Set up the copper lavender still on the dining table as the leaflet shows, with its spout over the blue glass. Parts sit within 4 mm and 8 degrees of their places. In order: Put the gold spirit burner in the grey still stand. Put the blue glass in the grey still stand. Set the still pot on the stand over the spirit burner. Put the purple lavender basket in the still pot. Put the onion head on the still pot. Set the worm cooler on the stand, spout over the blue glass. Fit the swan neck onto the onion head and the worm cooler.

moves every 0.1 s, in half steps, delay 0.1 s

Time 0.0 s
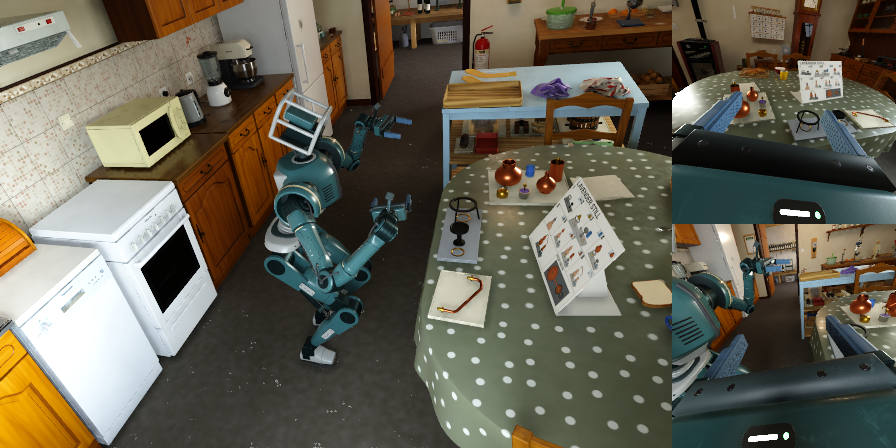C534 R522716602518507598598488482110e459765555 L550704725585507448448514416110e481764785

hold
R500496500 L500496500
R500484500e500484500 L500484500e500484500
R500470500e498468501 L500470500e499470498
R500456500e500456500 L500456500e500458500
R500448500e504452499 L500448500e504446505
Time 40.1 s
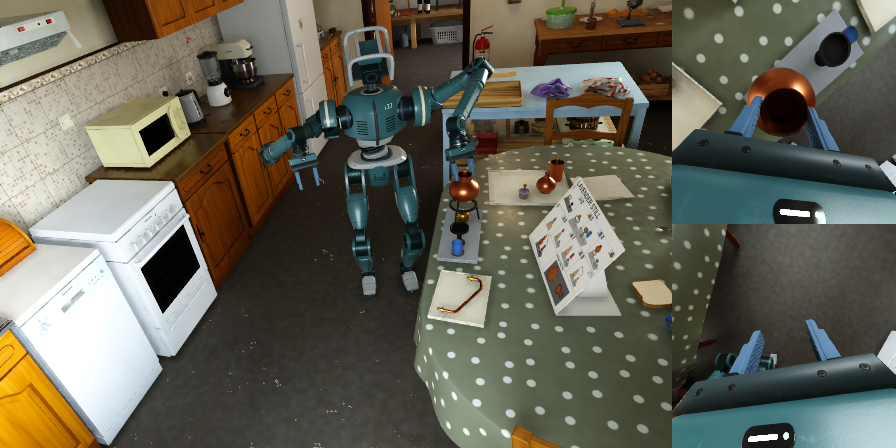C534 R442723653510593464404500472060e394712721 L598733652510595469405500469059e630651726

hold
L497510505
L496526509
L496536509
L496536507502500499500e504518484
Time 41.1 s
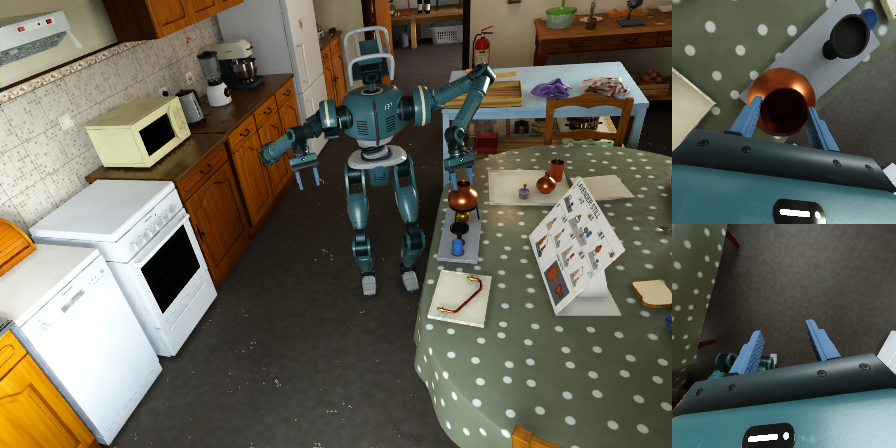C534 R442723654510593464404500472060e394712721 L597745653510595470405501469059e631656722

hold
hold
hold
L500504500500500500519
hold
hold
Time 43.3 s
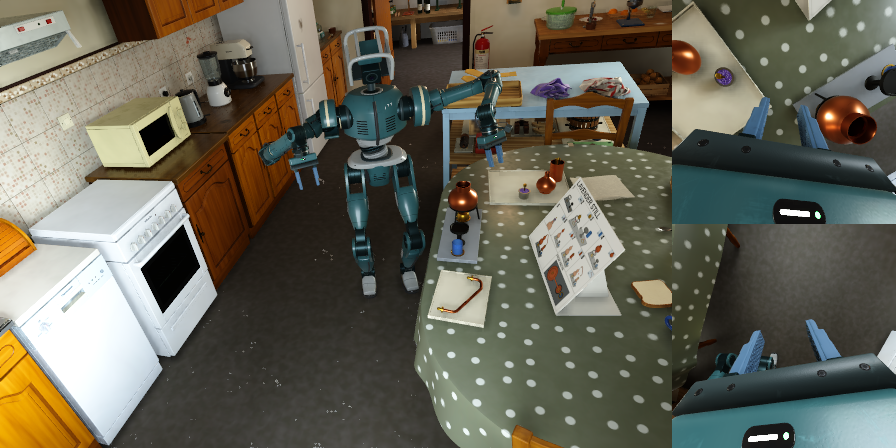C534 R442723654511593464404500472060e394712721 L637732670516594471413500451040e651677757

L551512521501494498500
L566520527499490498500
L580532536500488500500
L587544536500486500500
L582556533499486498500
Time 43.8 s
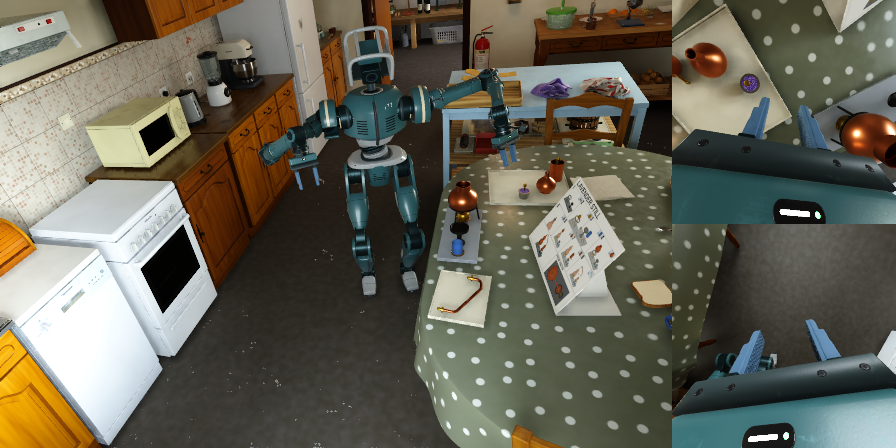C534 R442723654510593464404500472060e394712721 L654738677519594473417500444040e650674766

L568570529499486498500
L554580524499488498500
L533578516500490500500
L517566508500492500500
L505542503500494500500
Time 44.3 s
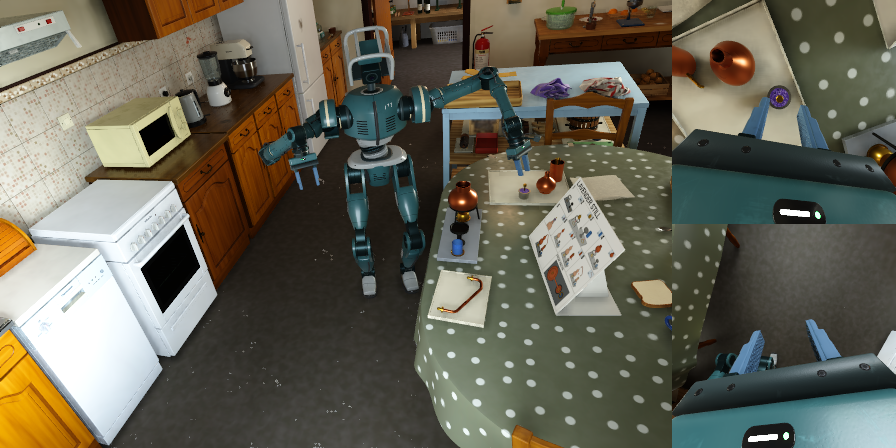C534 R442723654510593464404500472060e394712721 L670756684522594475424501435040e650674766

L502516501
hold
hold
hold
hold
L503522495
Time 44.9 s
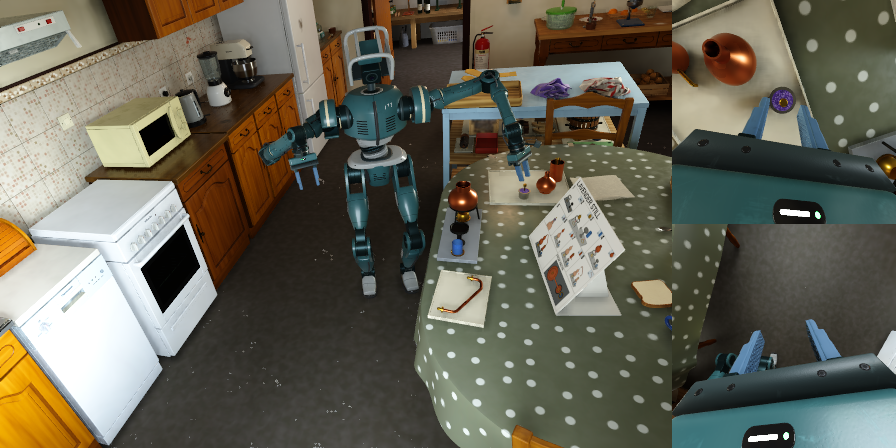C534 R442723654510593464404500472060e394712721 L671761684523594476426501433040e651677765

L506544492
L504550493
L501540498
L500524500
L500508500
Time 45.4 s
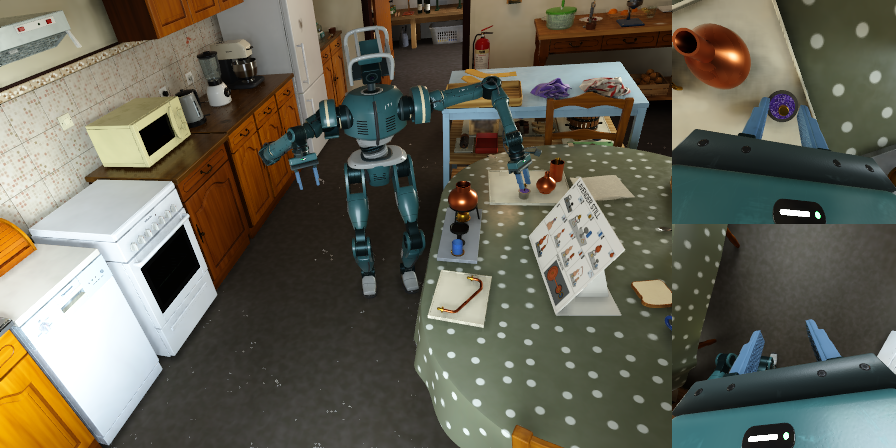C534 R442723654510593464404500472060e394712721 L672771683523594476426501433040e652684763

hold
L500498500500500500494
hold
L500500500500500500494
hold
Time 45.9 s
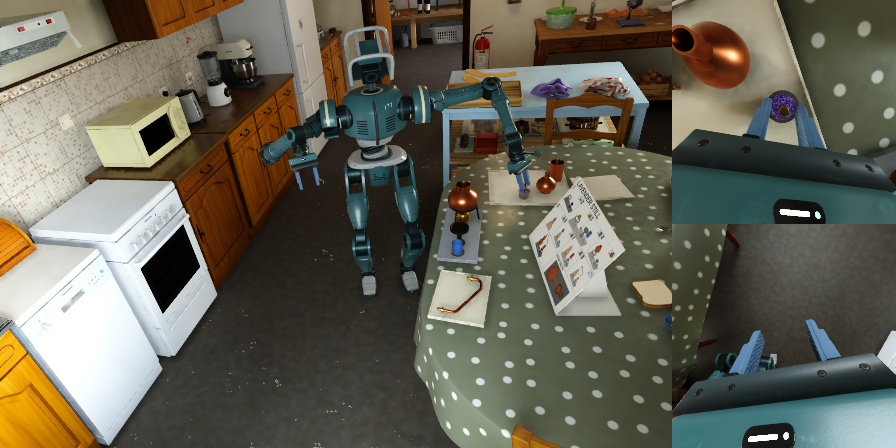C534 R442723654510593464404500472060e394712721 L672772683523594476426501433030e652684763

L500500500500500500494
hold
L500500500500500500494
hold
L500500500500500500494
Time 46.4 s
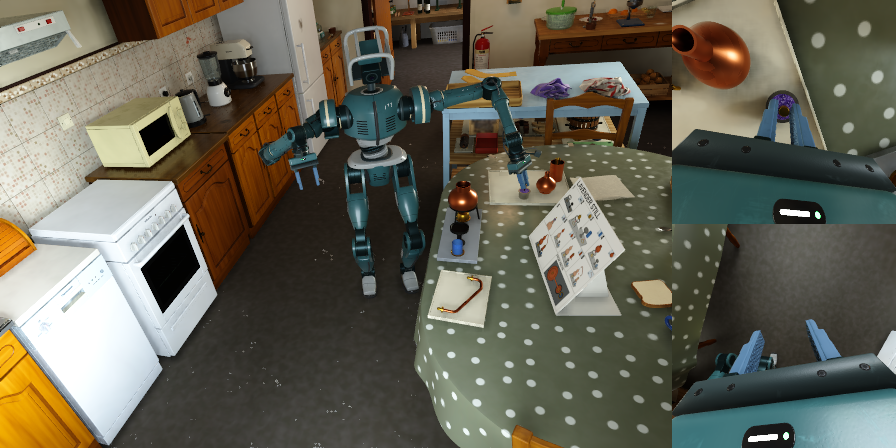C534 R442723654510593464404500472060e394712721 L672772683523594476426501433018e652684763

hold
L500500500500500500495
hold
hold
hold
L500476500
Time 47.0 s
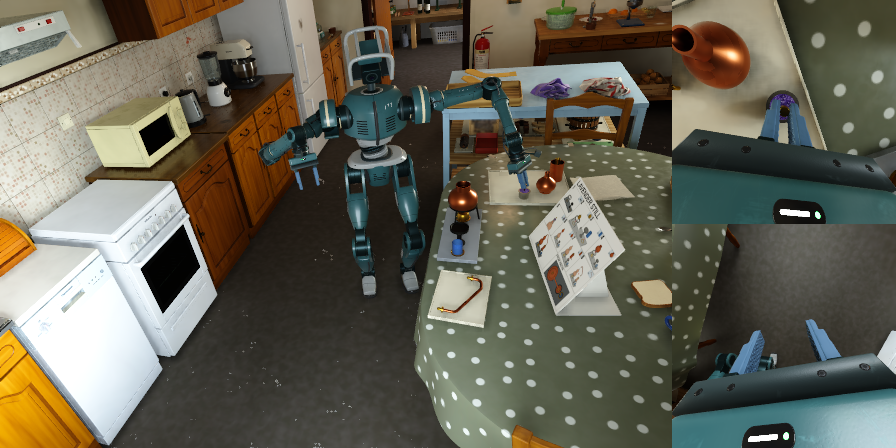C534 R442723654510593464404500472060e394712721 L672772683523594476426501433013e652684763

L498450501500502500500
L495424497500508500500
L490410494500512500500
L481402491500516500500
L469402486500516500500
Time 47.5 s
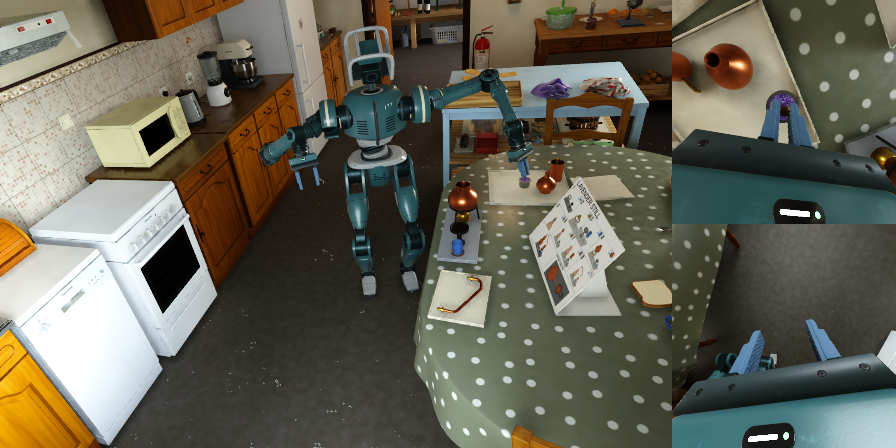C534 R442723654510593464404500472060e394712721 L670754682521594474422501438013e650676766

L455408481501516502500
L444414476501516502500
L434424471500518500500
L426436466500518500500
L420448464500516500500
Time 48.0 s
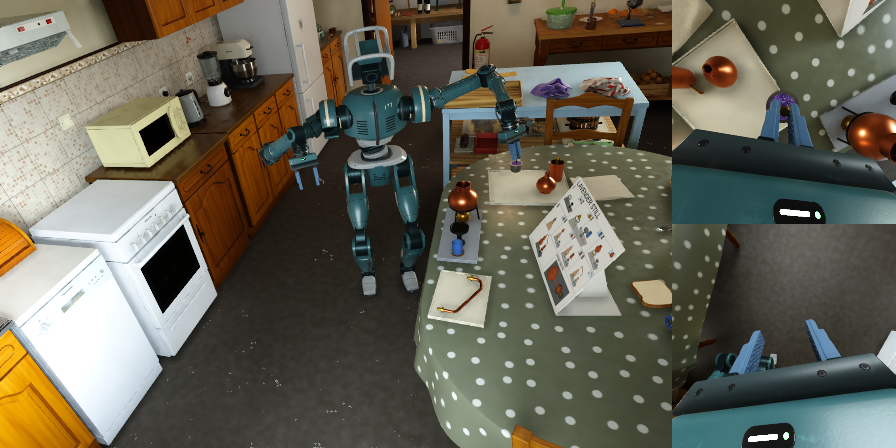C534 R442723654510593464404500472060e394712721 L656731676517594471413501451013e649671767

L418456465500516500500e503512460
L413462464500516500500e490466455
L408466459500516500500
L403474456498516501500
L401484457499518502500
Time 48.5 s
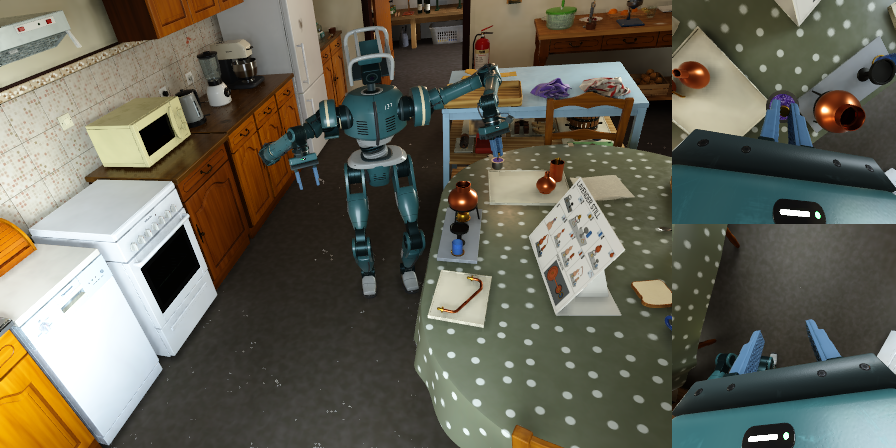C534 R442723654510593464404500472060e394712721 L633721666513595470407502464013e648667756

L401490457499518502500
L401494457499518502500
L403500458498516501500
L410506461498514501500
L431514469
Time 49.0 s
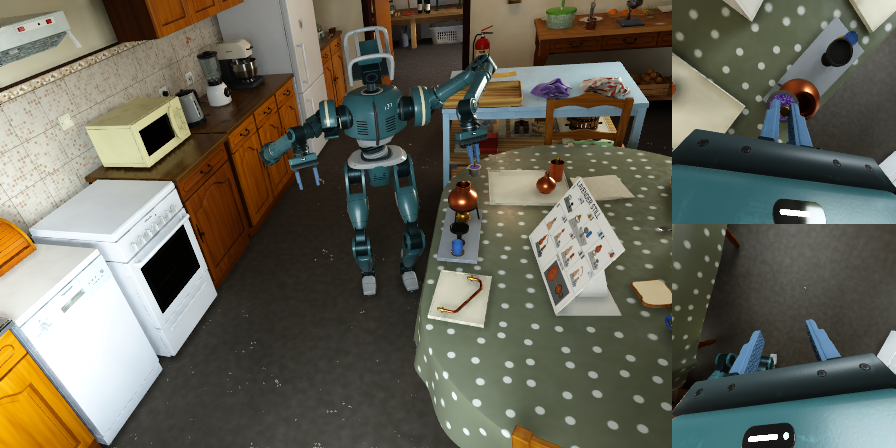C534 R442723654510593464404500472060e394712721 L606720655508595469402501479013e637652740

L457520479
L478514489
hold
hold
L502500499
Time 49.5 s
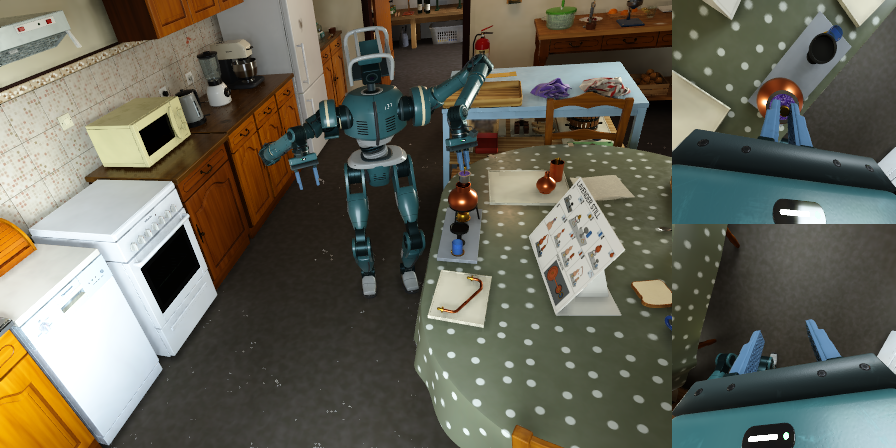C534 R442723654510593464404500472060e394712721 L598723652507594468402501481013e630648731

hold
L498510507498502501500
L493520512498502499500
L495534512498500499500
L497546505
L500552500
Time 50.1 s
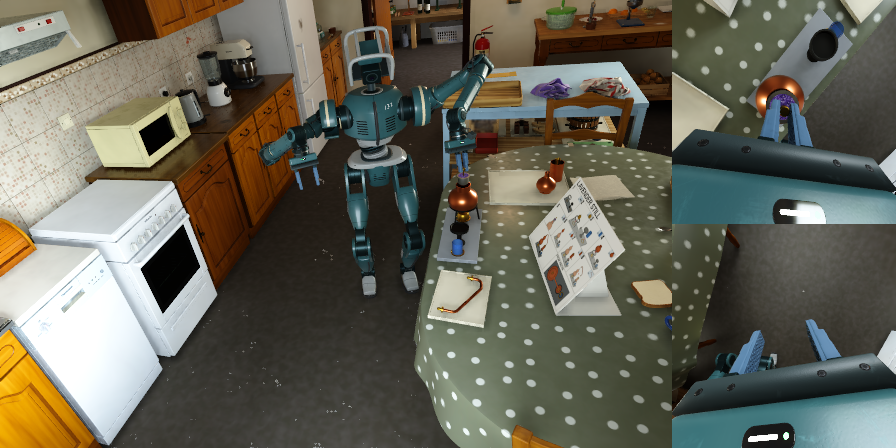C534 R442723654510593464404500472060e394712721 L597727653507594466402501482013e631649731

L500550500
L500540500
L500530500e503512487
L500522500
L501518502
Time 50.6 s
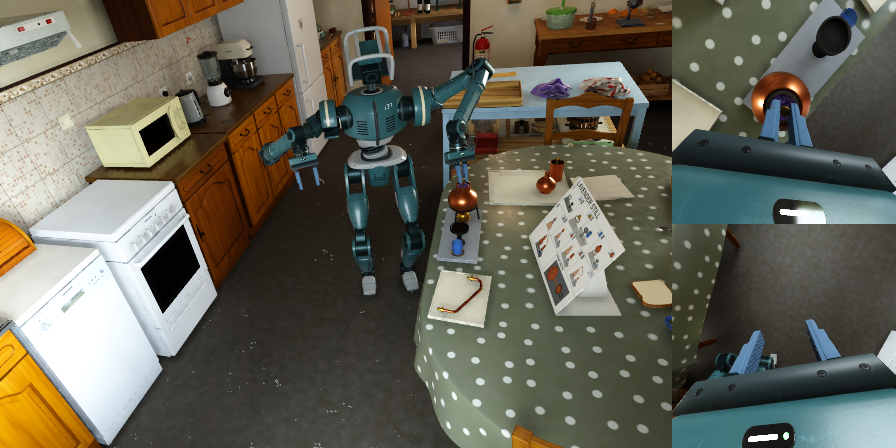C534 R442723654510593464404500472060e394712721 L597739653507594466402501482013e630652726

L501510502
hold
hold
L500502500500500500518
hold
hold
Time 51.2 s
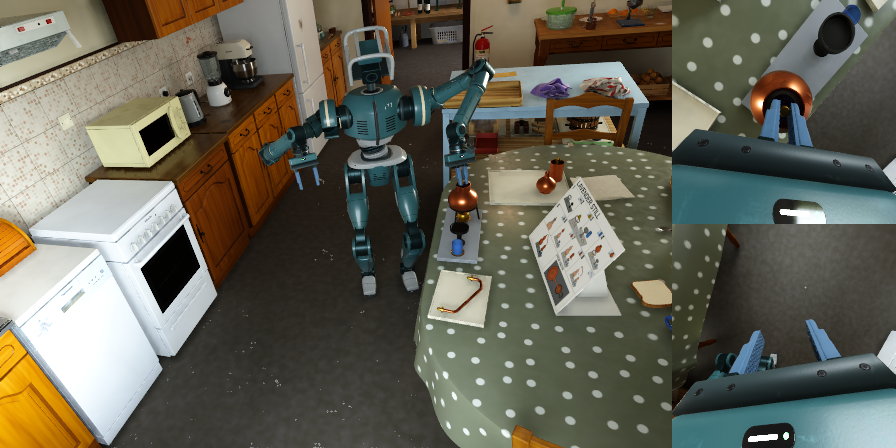C534 R442723654510593464404500472060e394712721 L597741653507594466402501482016e631652726

hold
L500486500
L502460499500498500500
L518438505500492500518
L547432518500488500500
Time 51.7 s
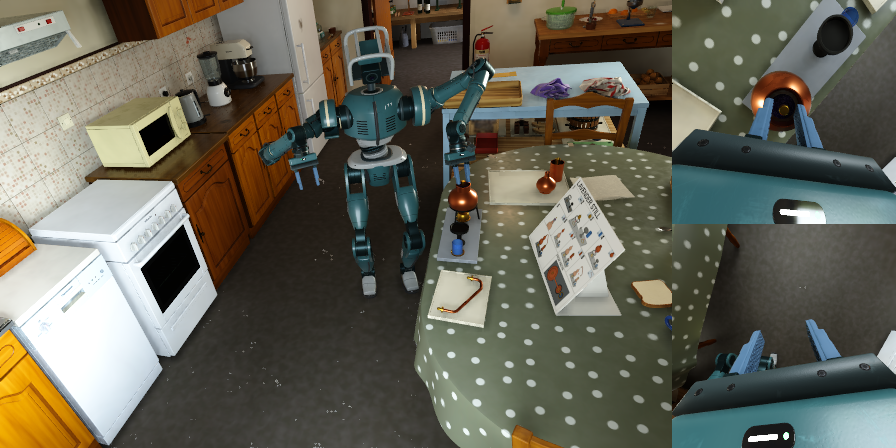C534 R442723654510593464404500472060e394712721 L597738653507594466402501481031e631651727

L572440528500484500500
L588456534500482500500
L598472537500482500500
L600482539500482500500e544548571
L602490538501482498500e541556565
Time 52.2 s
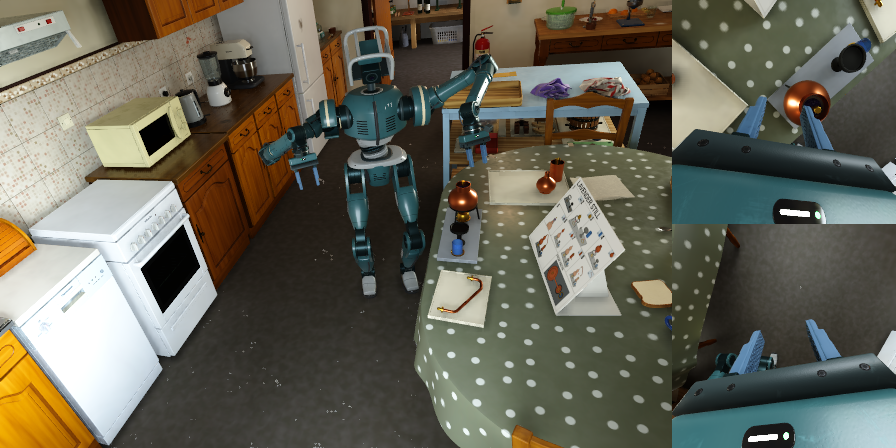C534 R442723654511593464404500472060e394712721 L616724661512594467405500467049e640654746

L602496538501482498500e534558561
L602500540501482498500
L602506540500482500500
L604510540500482500500e509528549
L602516540501480498500
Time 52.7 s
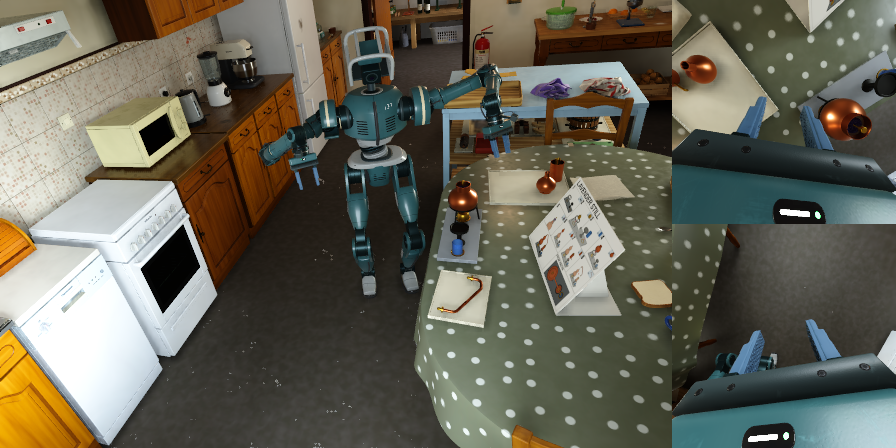C534 R442723654511593464404500472060e394712721 L643723672516594469412500453049e649671762

L602518540501480498500
L600522541499482498500
L600528541499482498500
L598534537501482498500
L593542535500482500500
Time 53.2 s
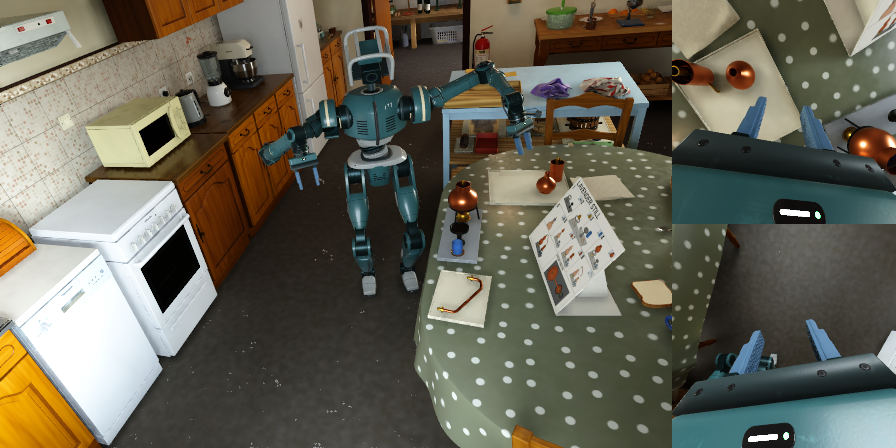C534 R442723654510593464404500472060e394712721 L670728682522594472421500439049e648668771

L588552534500482500500
L579562532499482498500
L568574529499482498500
L551578521499484498500
L530574512502486499500
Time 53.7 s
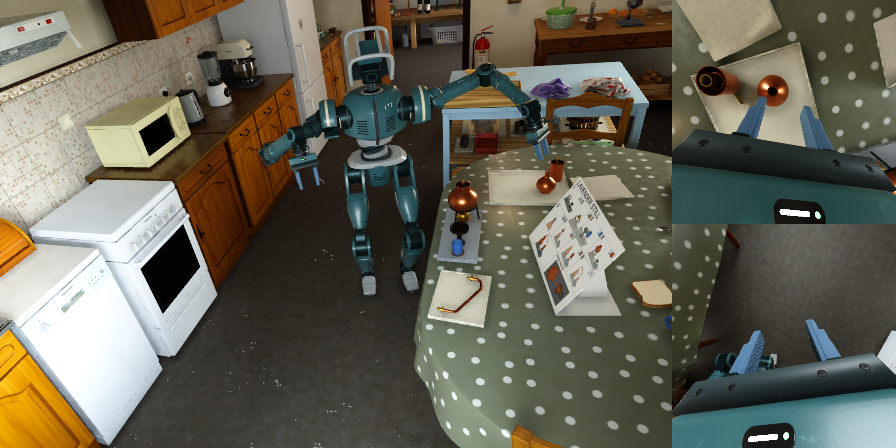C534 R442723654511593464404500472060e394712721 L692743691526594476432500426049e649672771

L514554506502490499500
L505526503
hold
hold
hold
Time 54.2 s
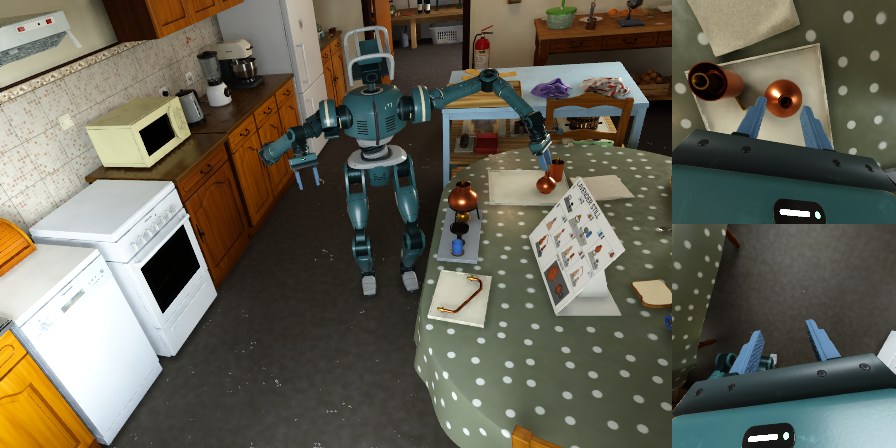C534 R442723654510593464404500472060e394712721 L697755693528594479438501422049e650677768

L504522493498500501500
L506544486
L505552488
L503542495
L500524500
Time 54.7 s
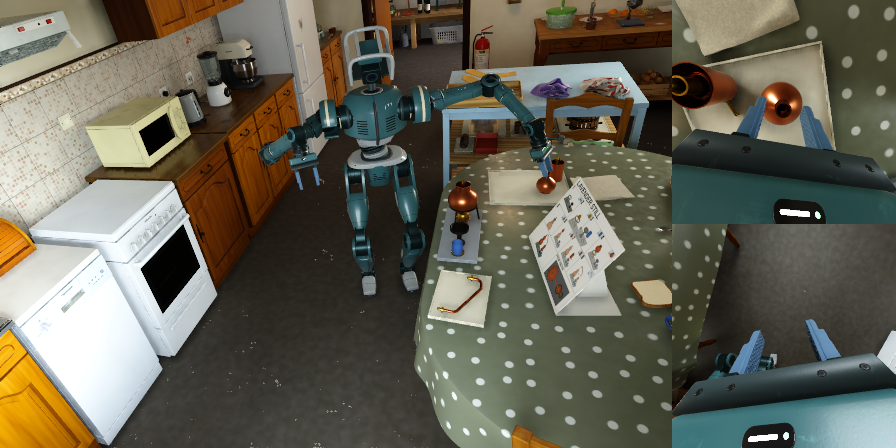C534 R442723654510593464404500472060e394712721 L698763691528594478438500422049e651682765

hold
hold
L500500500500500500460
L500500500500500500460
L500500500501500502460
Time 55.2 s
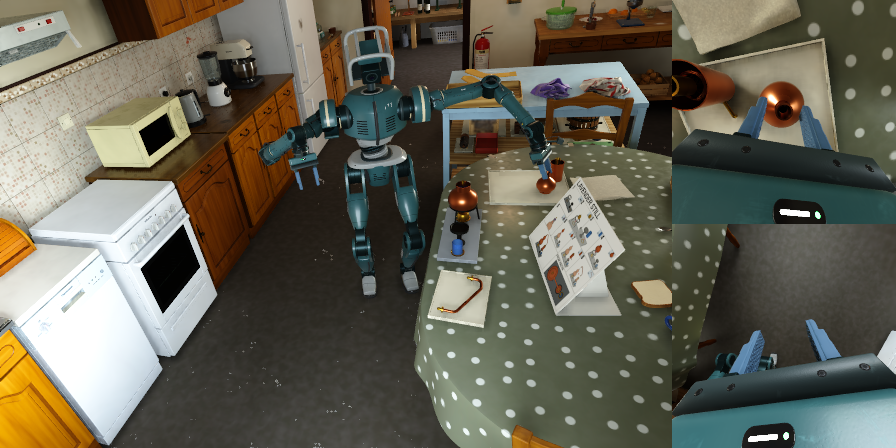C534 R442723654510593464404500472060e394712721 L698765691528594478438500422042e652683764

L500500500501500502463
hold
hold
hold
hold
L500476500
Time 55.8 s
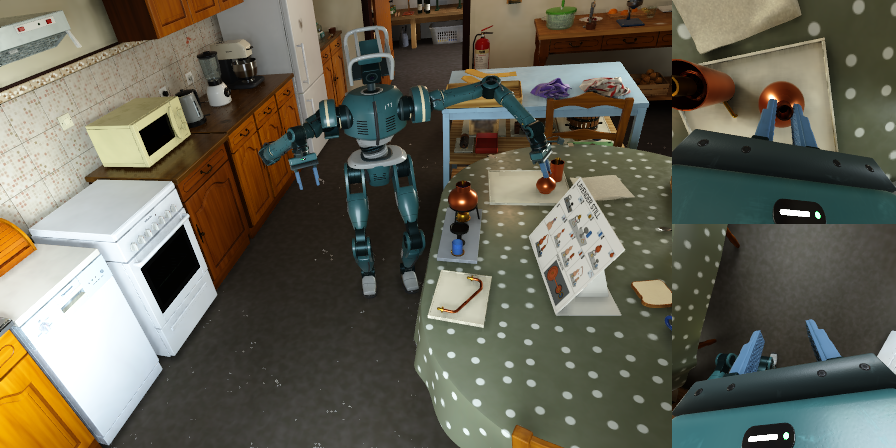C534 R442723654510593464404500472060e394712721 L698765691527594479438500422021e652684764

L498450501
L495420497499506498500
L485406492500512500500
L474400489500514500500
L460404484500514500500
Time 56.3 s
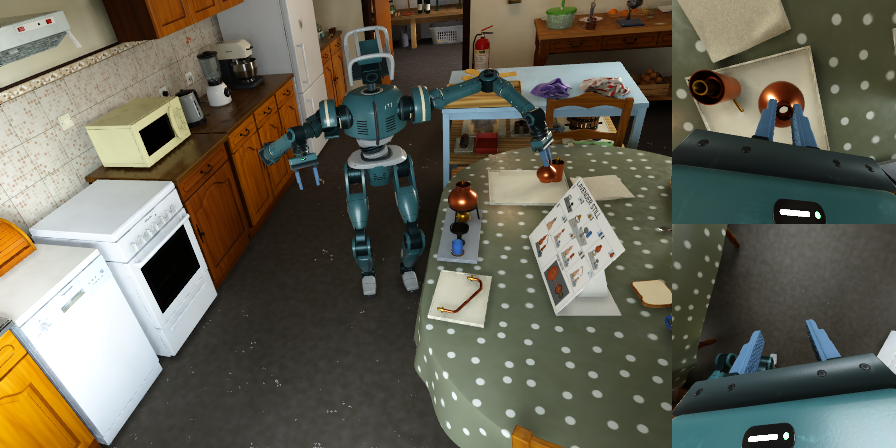C534 R442723654510593464404500472060e394712721 L696748690526594477434500425021e650677767

L447412480500514500500e492478517
L435420474500514500500
L425430469500514500500
L418440467500516500500
L411450464500516500500
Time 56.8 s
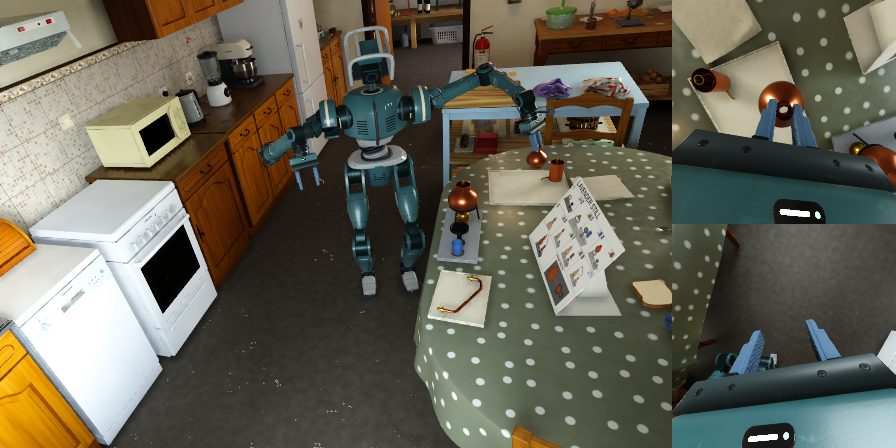C534 R442723654510593464404500472060e394712721 L679726683523594474424501435021e648671771

L409458463498514501500
L406464462499514502500
L404470462501514502500
L402476463500514500500
L402478461498514501500e489464460
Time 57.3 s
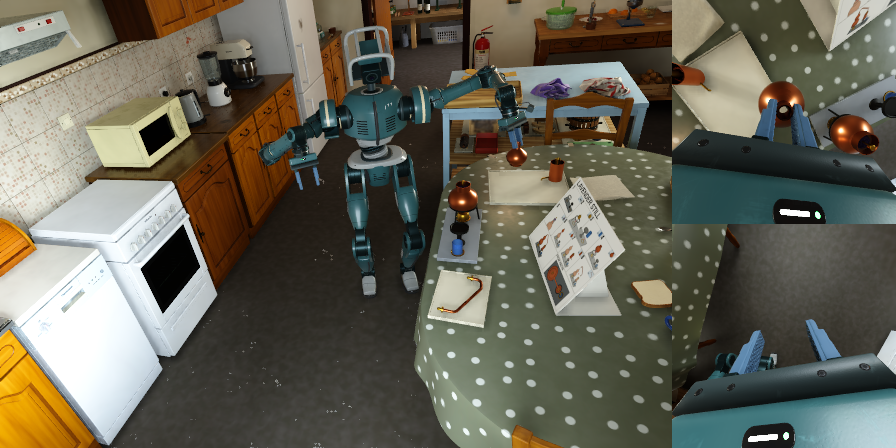C534 R442723654510593464404500472060e394712721 L654717673519594472416501445021e649672765

L401480459498516501500
L400486459500516500500
L400490459498516501500
L398494460499516502500
L398496460499514502500
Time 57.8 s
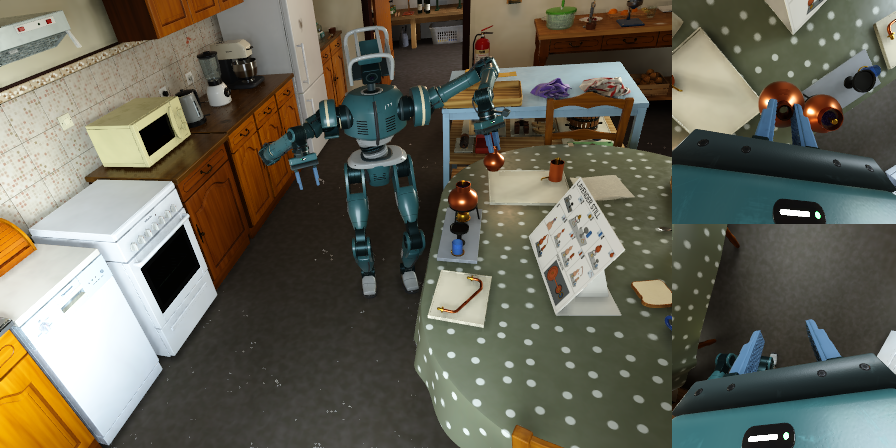C534 R442723654510593464404500472060e394712721 L627713663515594469409501458021e644658753

L400500459498514501500
L404504460498514501500
L411508462498512501500
L432512471
L455516481
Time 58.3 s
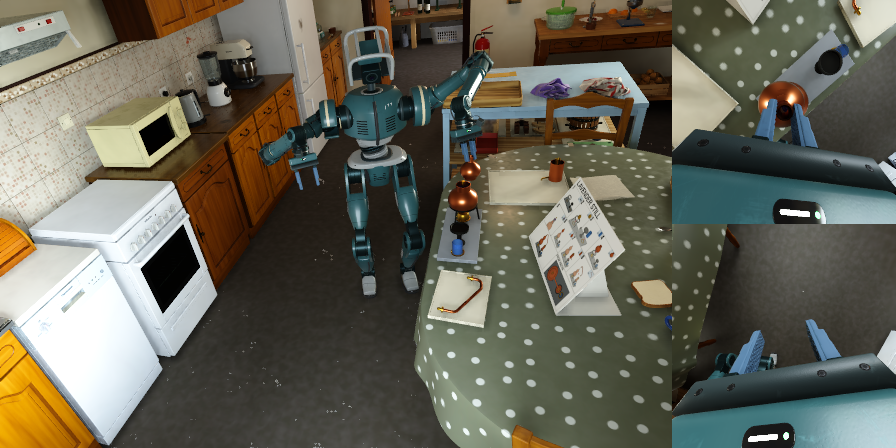C534 R442723654510593464404500472060e394712721 L602715653511594467405500468021e632647736

L479510491
L495502497
hold
hold
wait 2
L501498498
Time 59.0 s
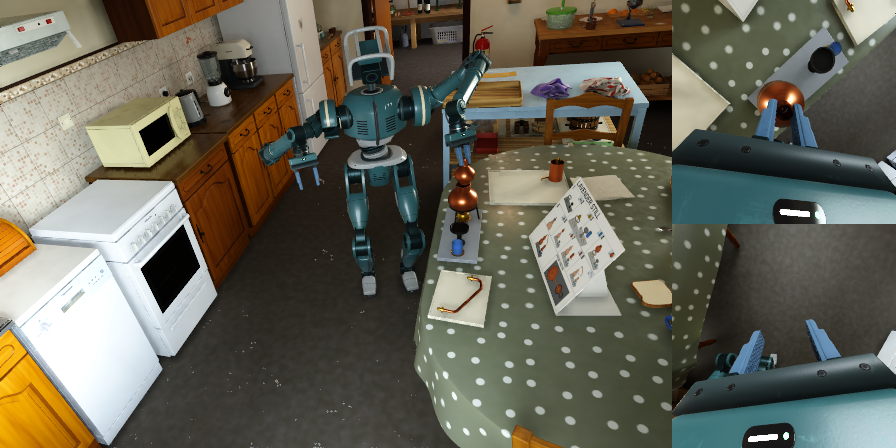C534 R442723654510593464404500472060e394712721 L598717651511594467405500468021e628645732

hold
hold
hold
L496504509
L492512517
L494518514
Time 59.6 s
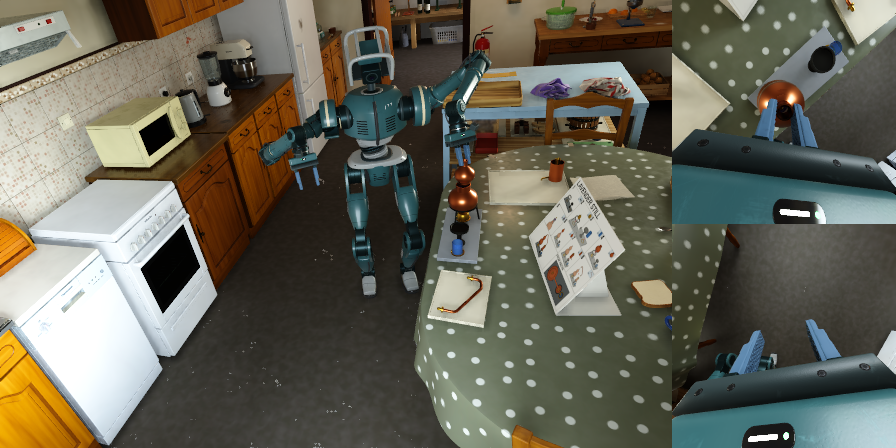C534 R442723654510593464404500472060e394712721 L598718652511594467405500468021e628645732

L496522509
L497522505
L499518502
L500514500
L500512500
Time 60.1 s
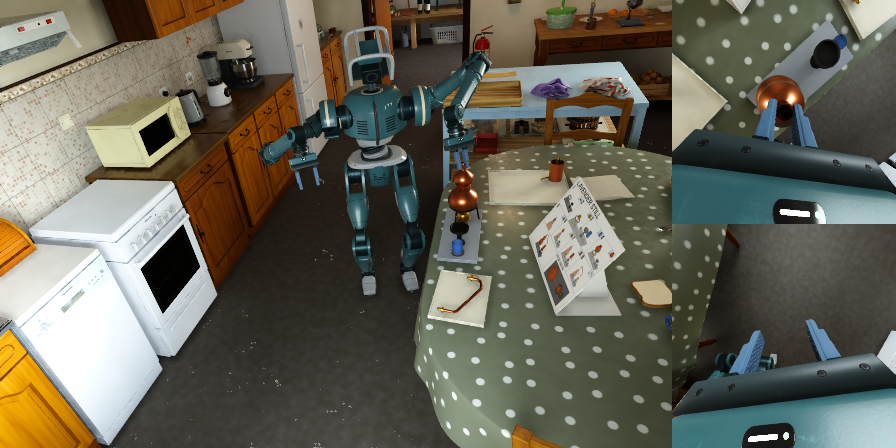C534 R442723654510593464404500472060e394712721 L597723654511594467405500468021e628645732

L500506500
hold
hold
L500504500500500500519
hold
L500502500
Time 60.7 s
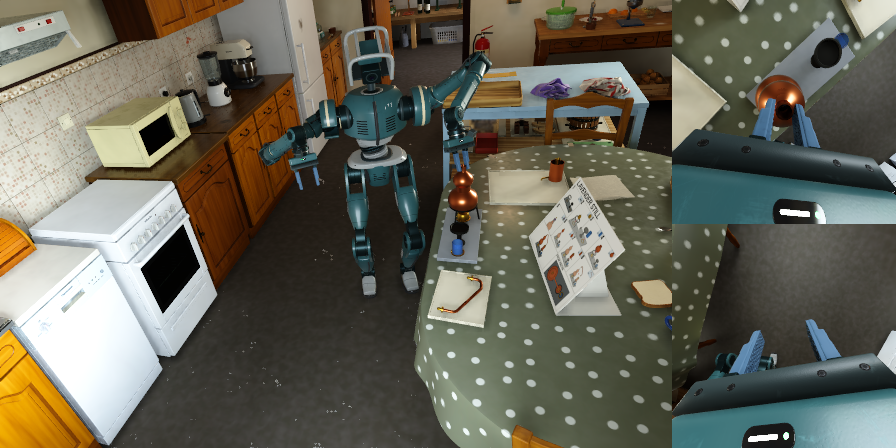C534 R442723654510593464404500472060e394712721 L597725654511594467405500468030e628646731

hold
hold
hold
L500484500
L502456501500498500500
L519438509500494500540e511496532
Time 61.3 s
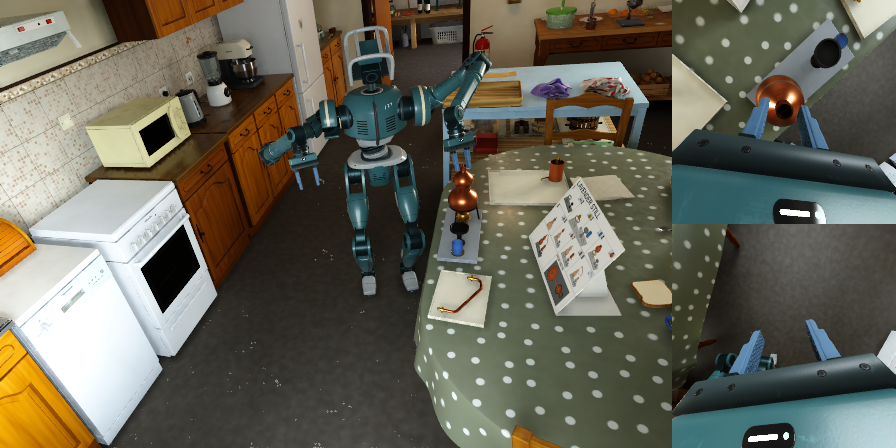C534 R442723654510593464404500472060e394712721 L597722654511594467405500468040e628645731

L546436525500488500540e526504549
L572446536500484500540e536512563
L587460544500482500533e541522567
L592474547499482498500e543536567
L594484549499482498500
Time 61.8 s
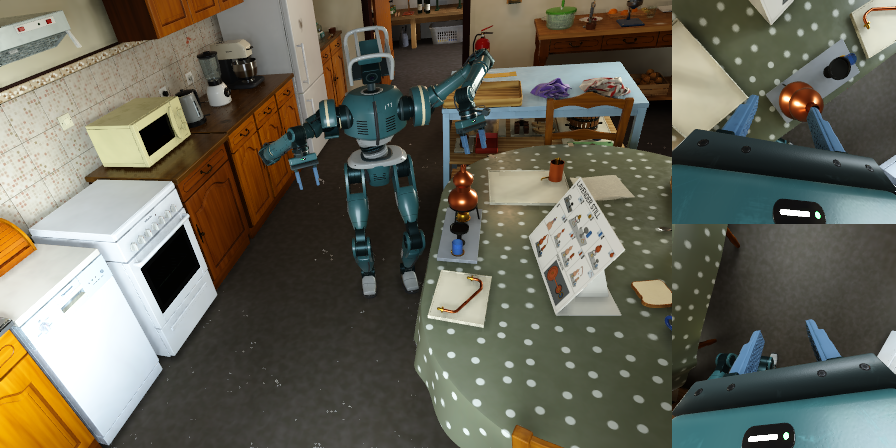C534 R442723654511593464404500472060e394712721 L613708662515594468410500457074e636647745

L596490548501482498500
L596494548501482498500
L597500550499482498500
L599504549499482498500
L599508549502482499500
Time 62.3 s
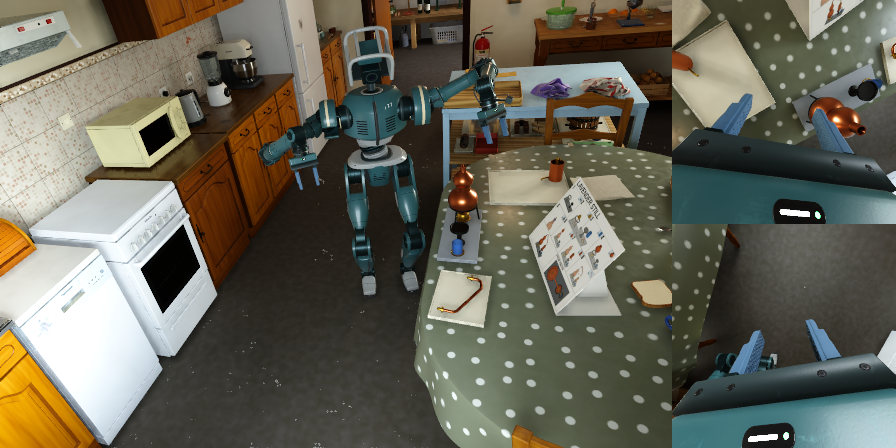C534 R442723654511593464404500472060e394712721 L638706675521593470418500443085e646662762

L597510550502480499500
L597512550501480498500
L597514552501480498500
L597518550499482498500
L597522550499482498500
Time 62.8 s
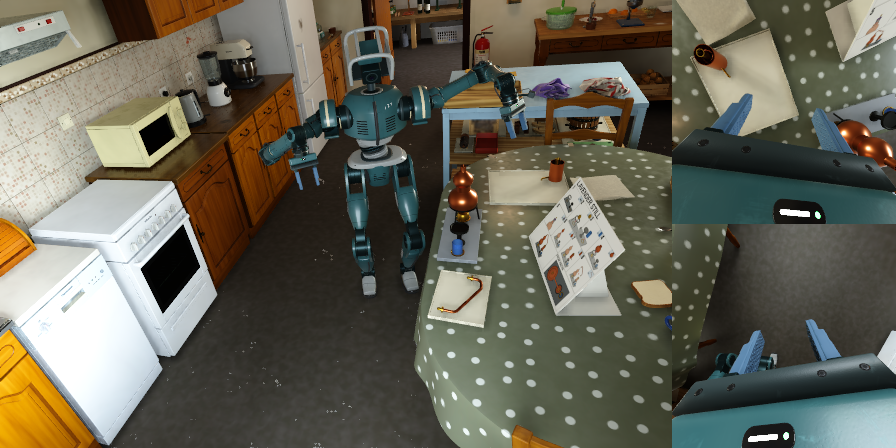C534 R442723654511593464404500472060e394712721 L664709689525593475429500430085e647669776

L594526549499482498500
L590528548499482498500
L590534548499482498500
L588538548501482498500
L585544545501482498500
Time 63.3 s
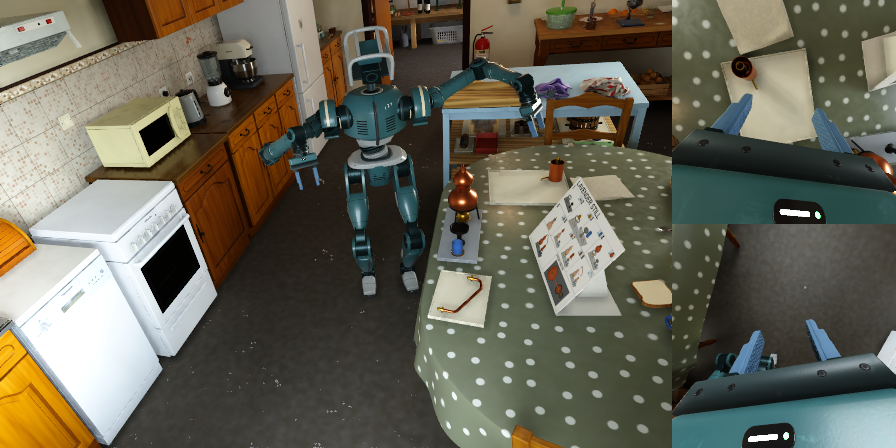C534 R442723654511593464404500472060e394712721 L689717702530593478442500419085e644667783

L583552544499482498500
L578560541500482500500
L571568538500482500500
L561578533499482498500
L549586526499482498500
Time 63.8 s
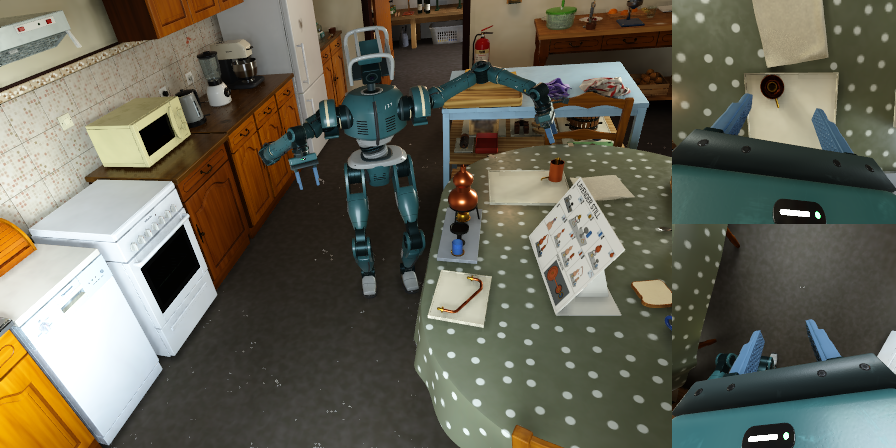C534 R442723654511593464404500472060e394712721 L710733713533593484456500410085e646671782

L534584518501484498500
L519576509501486498500
L507552504500492500500
L503522503500496500500
hold
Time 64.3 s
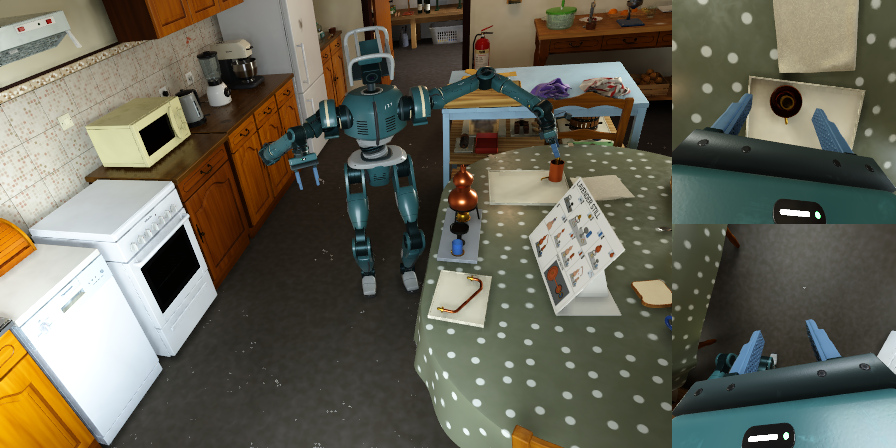C534 R442723654510593464404500472060e394712721 L716752716535593488467501406085e649676776

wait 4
L498500501
hold
hold
hold
L506524490498500501500
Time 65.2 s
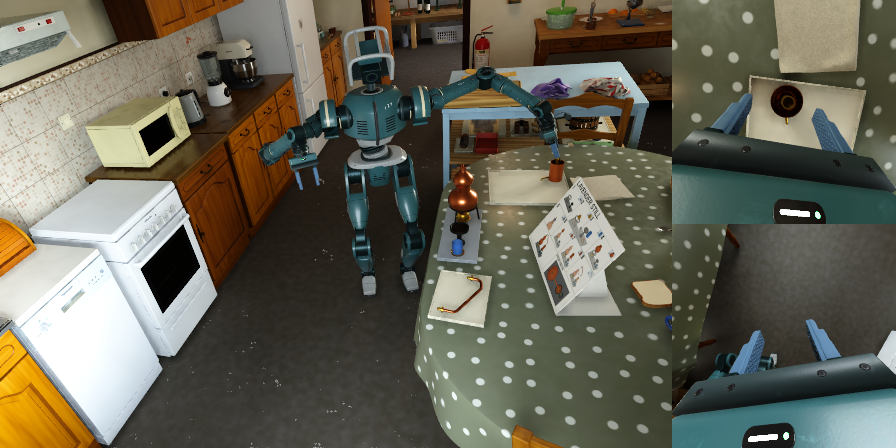C534 R442723654510593464404500472060e394712721 L716752717536593488467501406085e649676776

L511548480499500502500
L510568483
L503572495
L500562500
L500548500
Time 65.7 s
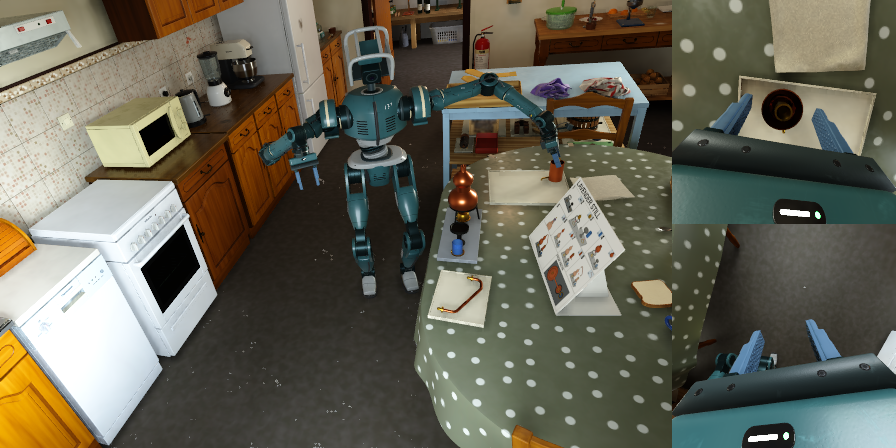C534 R442723654510593464404500472060e394712721 L718764714535593488467500406085e651683771

L500526500
hold
hold
L501500502500500500460
L500500500500500500460
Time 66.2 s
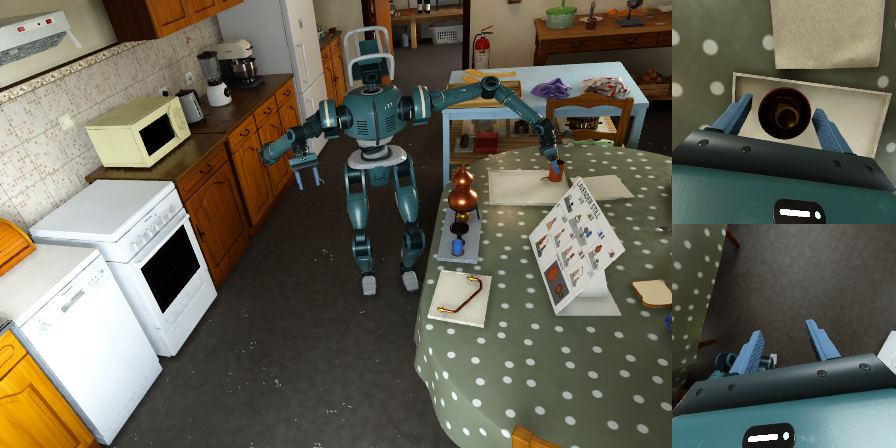C534 R442723654510593464404500472060e394712721 L717771714535593488467500406085e652685769

L500500500500500500460
L500500500500500500460
L500500500500500500460
L500500500500500500490
L500500500500500500490
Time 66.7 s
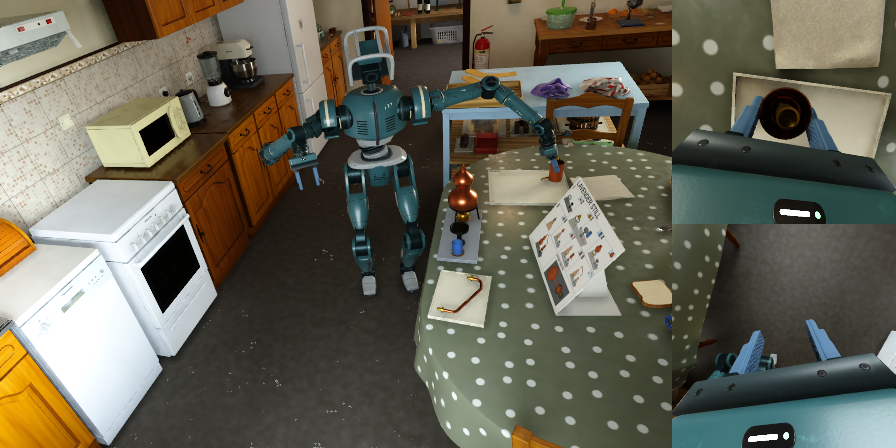C534 R442723654510593464404500472060e394712721 L718771714535593488467500406057e652685769

L500500500500500500490
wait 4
L500476500
L500448500
L501416502499496498500e493474529
L500400506500492500500
L501392512498482501500
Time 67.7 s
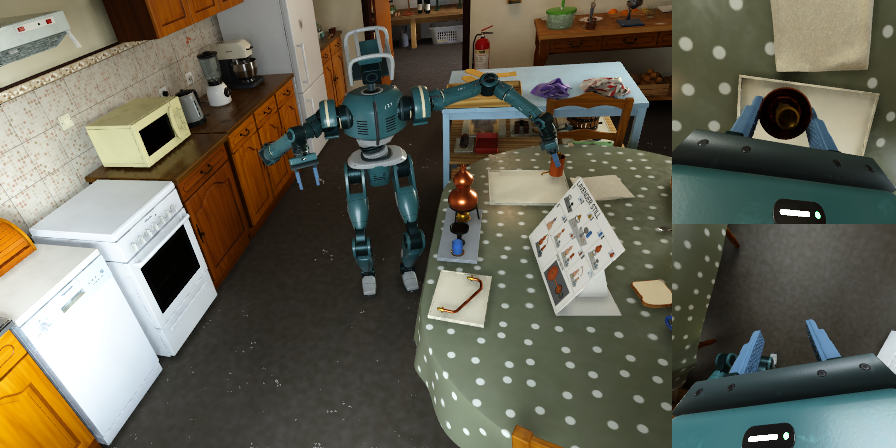C534 R442723654510593464404500472060e394712721 L717761714535593488468500405057e651682772

L503392518500472500500
L503392524500468500500
L503394532500468500500
L504396545499468498500
L504400553500466500500e485472521
